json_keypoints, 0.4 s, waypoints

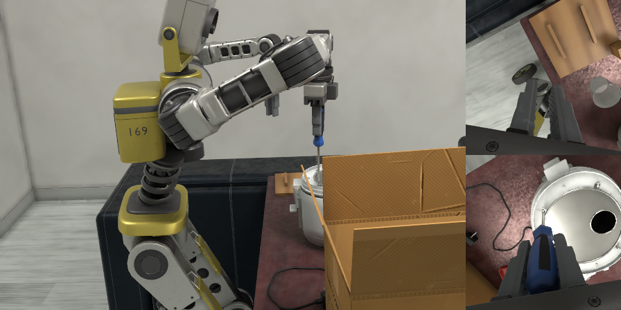R 364 -62 321, -3 0 -100, 35 94 -1, 24. L 291 391 243, -1 0 -100, 69 -73 0, 15. Base. Camera 128 -1618 817, 1 94 -33, 100 -4 -7
{"right": {"points": [367.4, -61.7, 441.5, 356.5, -82.5, 321.7, 372.0, -41.4, 321.3]}, "left": {"points": [291.6, 390.8, 363.1, 302.6, 378.1, 243.1, 278.9, 403.1, 243.2]}, "base": [0.0, 0.0, 0.000]}

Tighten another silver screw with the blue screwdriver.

{"right": {"points": [366.7, -65.2, 440.6, 368.9, -73.0, 320.5, 358.4, -55.9, 320.9]}, "left": {"points": [291.2, 390.7, 362.9, 302.2, 378.0, 242.8, 278.4, 403.0, 243.0]}}
